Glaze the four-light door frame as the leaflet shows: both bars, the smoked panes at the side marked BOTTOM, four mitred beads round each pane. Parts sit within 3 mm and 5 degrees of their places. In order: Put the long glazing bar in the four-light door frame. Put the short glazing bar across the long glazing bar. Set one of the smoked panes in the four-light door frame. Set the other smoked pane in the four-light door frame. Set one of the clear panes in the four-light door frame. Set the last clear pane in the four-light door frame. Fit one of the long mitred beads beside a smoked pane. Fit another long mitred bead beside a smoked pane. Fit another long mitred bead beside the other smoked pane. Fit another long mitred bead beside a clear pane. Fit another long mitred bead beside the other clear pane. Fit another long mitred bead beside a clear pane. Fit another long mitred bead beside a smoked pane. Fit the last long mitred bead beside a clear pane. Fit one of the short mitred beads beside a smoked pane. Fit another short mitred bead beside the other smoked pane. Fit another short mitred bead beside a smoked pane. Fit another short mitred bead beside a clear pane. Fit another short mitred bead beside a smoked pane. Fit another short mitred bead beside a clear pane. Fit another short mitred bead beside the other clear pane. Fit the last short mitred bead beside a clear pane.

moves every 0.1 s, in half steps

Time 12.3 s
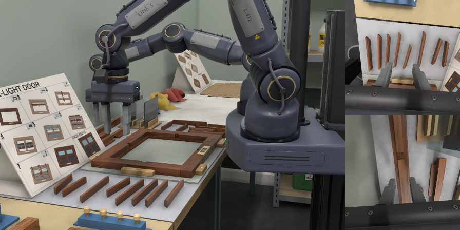C513 R427602672500600500597500476028e502519665 L463570512501600500405501531040e526467496

hold
hold
R504498500
hold
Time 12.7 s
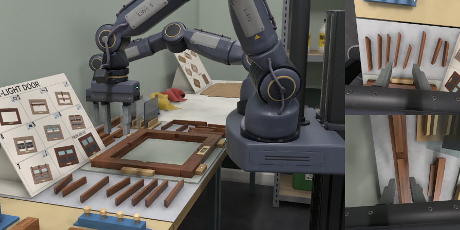C513 R427602672500600500597500476028e502519665 L463570512501600500405501531040e526467496

hold
R502512499
R502528499
R502538499 L502498499
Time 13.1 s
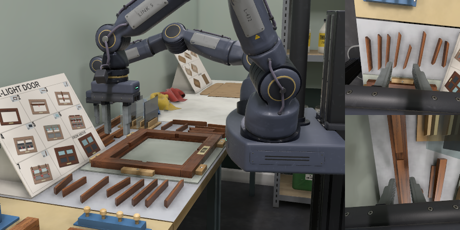C513 R427605672500600500597500476028e502521665 L463570512501600500405501531040e526467496

R502536499500500500472
R503522501
hold
hold
